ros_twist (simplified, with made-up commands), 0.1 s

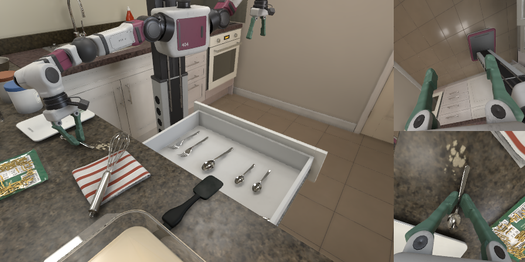R 311 -646 931, 19 9 -98, 44 -90 1, 5. L 271 287 1122, 0 0 -100, 0 -100 0, 100. Camera 1004 -731 1368, -63 54 -57, 65 76 0

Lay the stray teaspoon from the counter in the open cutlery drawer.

right_twist: {linear: {x: -0.001, y: -0.004, z: 0.099}, angular: {x: 0.00, y: 0.00, z: 0.00}}
right_gripper: {position: 0.000}
left_twist: {linear: {x: 0.000, y: 0.000, z: 0.000}, angular: {x: 0.00, y: 0.00, z: 0.00}}
left_gripper: {position: 0.100}
